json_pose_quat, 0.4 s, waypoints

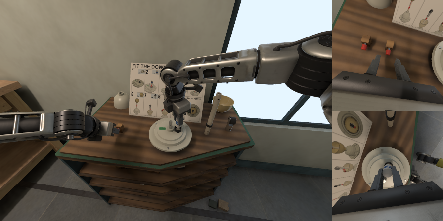R 483 -28 136, 9 -15 -98, -86 -52 -1, 23. L 458 263 82, 60 -4 -80, -7 -100 0, 40. Base. Head 3 38. Camera 126 5 464, 79 4 -62, 5 -100 0
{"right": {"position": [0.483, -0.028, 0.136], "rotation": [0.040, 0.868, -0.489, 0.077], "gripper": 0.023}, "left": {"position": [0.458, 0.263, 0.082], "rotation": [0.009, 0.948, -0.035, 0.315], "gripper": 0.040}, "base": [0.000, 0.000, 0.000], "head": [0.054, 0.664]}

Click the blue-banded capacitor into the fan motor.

{"right": {"position": [0.482, -0.028, 0.129], "gripper": 0.013}, "head": [0.052, 0.664]}
